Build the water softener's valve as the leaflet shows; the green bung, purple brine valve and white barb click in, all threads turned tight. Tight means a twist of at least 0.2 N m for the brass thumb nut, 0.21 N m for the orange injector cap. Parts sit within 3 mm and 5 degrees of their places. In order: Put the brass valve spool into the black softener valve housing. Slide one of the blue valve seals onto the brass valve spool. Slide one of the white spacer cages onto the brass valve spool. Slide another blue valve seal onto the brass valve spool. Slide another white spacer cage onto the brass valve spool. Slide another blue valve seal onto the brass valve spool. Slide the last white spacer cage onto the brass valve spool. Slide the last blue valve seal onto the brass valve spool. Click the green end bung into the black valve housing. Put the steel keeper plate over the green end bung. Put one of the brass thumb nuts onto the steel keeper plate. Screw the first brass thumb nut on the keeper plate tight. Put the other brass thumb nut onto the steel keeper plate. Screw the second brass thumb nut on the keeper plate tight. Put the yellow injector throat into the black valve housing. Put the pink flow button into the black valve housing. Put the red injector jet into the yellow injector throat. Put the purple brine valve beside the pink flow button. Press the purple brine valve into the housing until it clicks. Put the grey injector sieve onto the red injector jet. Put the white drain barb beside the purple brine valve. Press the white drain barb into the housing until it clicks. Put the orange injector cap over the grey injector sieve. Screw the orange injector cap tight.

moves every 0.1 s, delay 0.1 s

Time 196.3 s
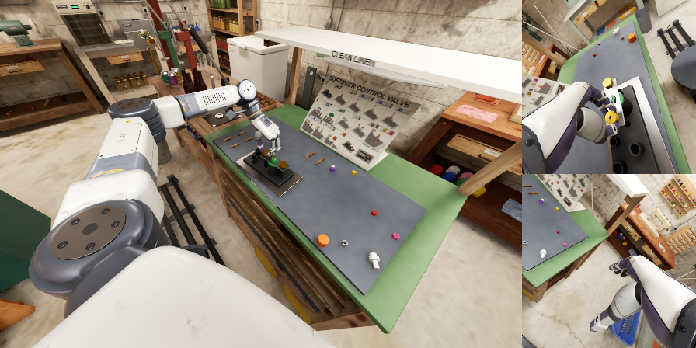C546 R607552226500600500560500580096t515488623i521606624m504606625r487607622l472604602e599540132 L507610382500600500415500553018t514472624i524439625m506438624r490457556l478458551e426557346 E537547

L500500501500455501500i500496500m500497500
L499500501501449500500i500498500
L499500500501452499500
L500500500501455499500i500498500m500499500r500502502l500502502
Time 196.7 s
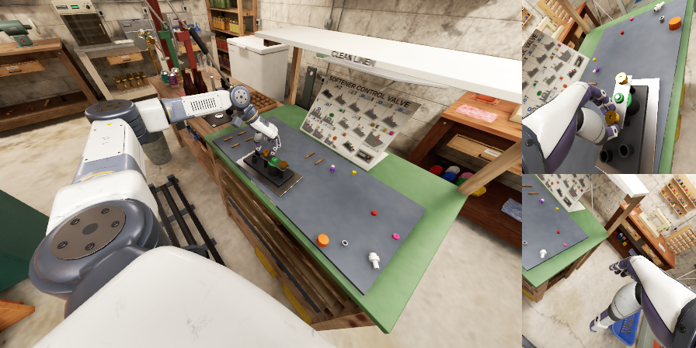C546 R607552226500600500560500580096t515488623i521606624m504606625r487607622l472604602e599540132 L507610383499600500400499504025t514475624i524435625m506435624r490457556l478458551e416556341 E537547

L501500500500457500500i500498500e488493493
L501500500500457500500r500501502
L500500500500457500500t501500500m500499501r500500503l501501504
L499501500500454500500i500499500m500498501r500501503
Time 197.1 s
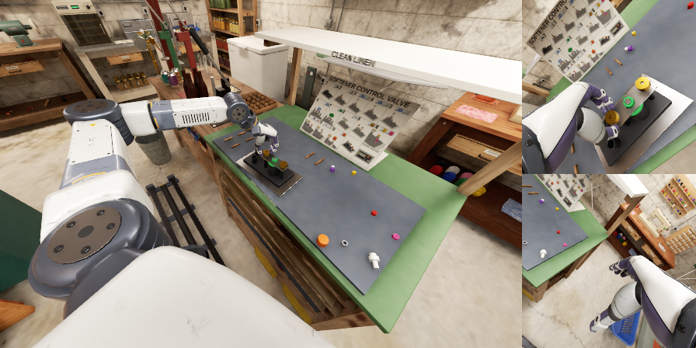C546 R607552226500600500560500580096t515488623i521606624m504606625r487607622l472604602e599540132 L507610383499600500415499447027t514475624i524433625m506434624r490459558l478460553e411554338 E537547

L500500501501450500500
L500500502501446500500r500502504l500500503
L501500501501442500500l500500502
L500500501500439501500r500500502
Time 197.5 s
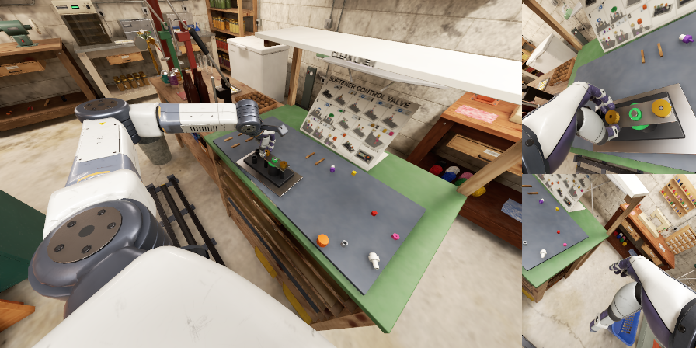C546 R607552226500600500560500580096t515488623i521606624m504606625r487607622l472604602e599540132 L507610383500600500465500406028t515475624i524432625m506432625r490460562l478460557e416555341 E537547

L500500500500438501500r500500502l501500501e555502523
L499500500500439501500
L500500499500441501500r500500502e551498515
L500501499499457502500r500499501l500500501
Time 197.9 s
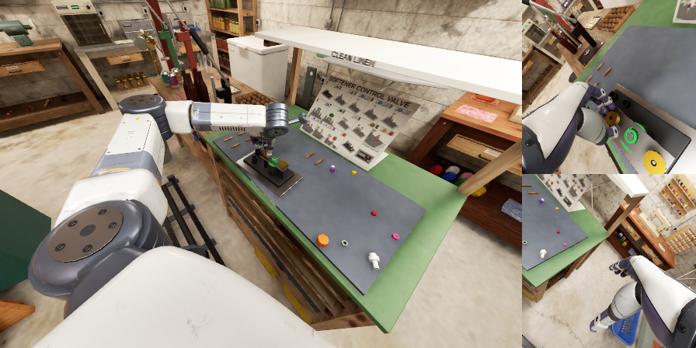C546 R607552226500600500560500580096t515488623i521606624m504606625r487607622l472604602e599540132 L506610383501600501545500410028t515475624i524432625m506432625r490461565l479460559e434556349 E537547

L500499500499479502500e521494505
L499500499
hold
hold
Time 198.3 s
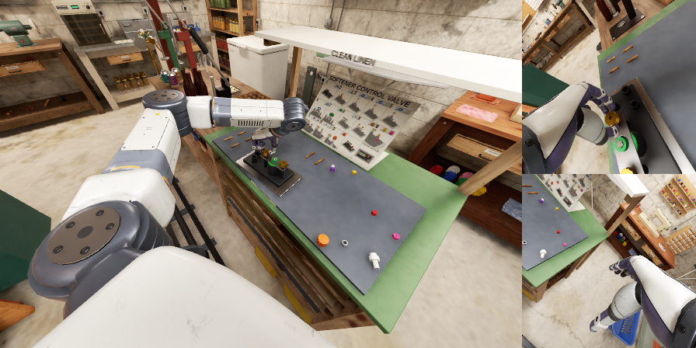C546 R607551226500600500560500580096t515488623i521606624m504606625r487607622l472604602e599540132 L506609383500600500575500434028t515475624i524432625m506432625r490460566l479460560e444554352 E537547

Lt500496500i500505500m500505500
L500500500500501500500e500495500
Lt500501500i500505500m500505500e500493501
L500499500500501500500t500499500i500501500m501500500
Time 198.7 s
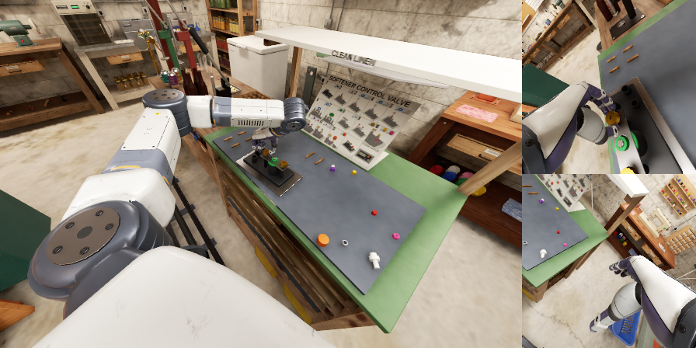C546 R607552226500600500560500580096t515488623i521606624m504606625r487607622l472604602e599540132 L506610383500600500575500434023t515474624i524435626m506436625r490460566l479460560e444554352 E537547

L500500500500502500500t501489497i499504498m500503498r500500498l500500498
L500500500500507500500t502478494i499509497m500508496r500500497
L500501501500525500500t502477493i499510497m499509496l501500497e481495496
L500500501499546500500t502477492i499511496m500509496r500500497
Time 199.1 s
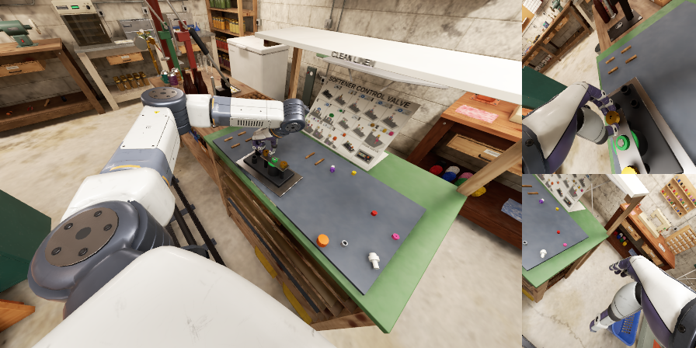C546 R607552226500600500560500580096t515488623i521606624m504606625r487607622l472604602e598540132 L506610383500600500572500431019t515472624i523438625m506438624r490460564l479460558e443553352 E537547

L499500501499558499500t503475491i498511496m500510496r500500497l501499498
L499500501500562499500l500500498
L500500501500562499500r500500497l500500498
L501500500500562499500t502475491l500500498
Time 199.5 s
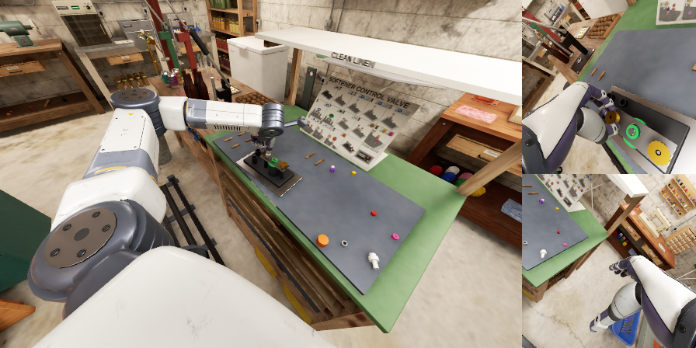C546 R607553226500600500560500580096t515488623i521606624m504606625r487607622l472604602e598540132 L507611383500600499512499401017t516471624i524438625m506439624r490460561l479460556e427552347 E537547

L501500500500556499500
L500500500500551499500i498512496r500499498l500499498
L500500500500547499500
L501500500500544499500
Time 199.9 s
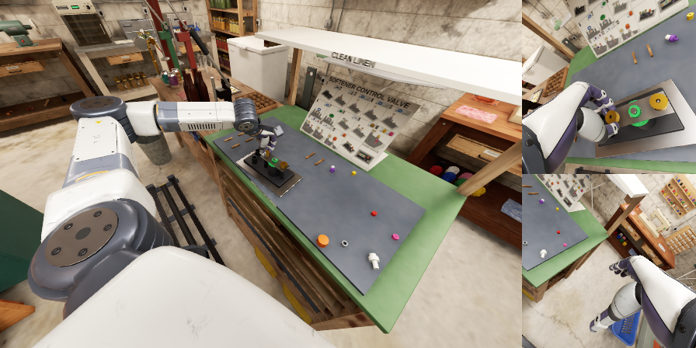C546 R607552226500600500560500580096t515488623i521606624m504606625r487607622l472604602e598540132 L507611383499600499438499421017t516470624i524438625m506439624r490460559l479460553e413553339 E537547

L501500500500542499500r499499499l500499498
Re500500501 L500500500500541499500e505499504
L500500499500543499500
L501500499500544499500t501476491r500499499e518507510
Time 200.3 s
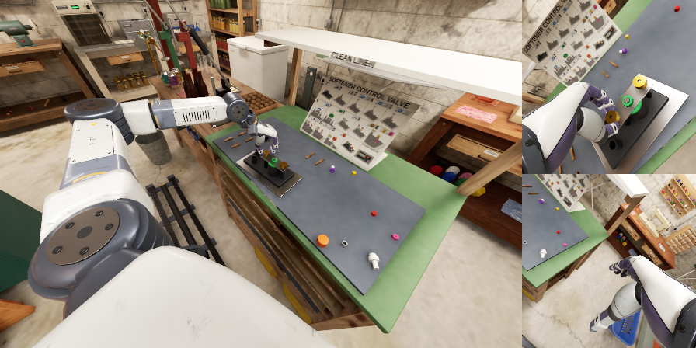C546 R607552226500600500560500580096t515488623i521606624m504606625r487607622l472604602e598540132 L507610383499600500405499468017t516470624i523438625m506439624r490459557l478458551e412554338 E537547

L501500499499549500500
L500501499499555500500
L500500499500547499500
L500500499500527499500t502480493i499511496m499509496r500499499
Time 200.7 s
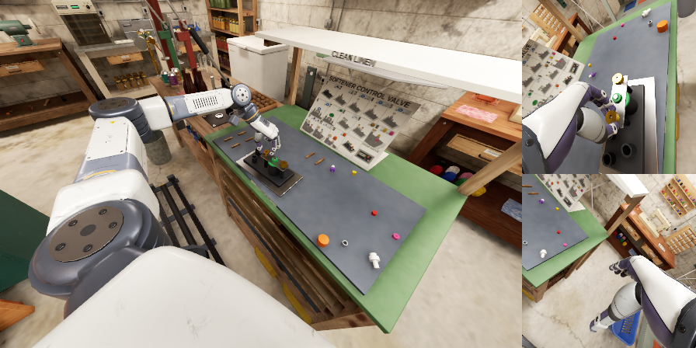C546 R607552226500600500560500580096t515488623i521606624m504606625r487607622l472604602e598540132 L507610383499600500405499532017t515470624i523438625m506438624r490458556l478458551e422556344 E537547

Lt502477492i498511496m499510496
Lt502476491i498512495m499510495
Lt502479492i498510496m500509496
Lt502483494i499508497m500507497
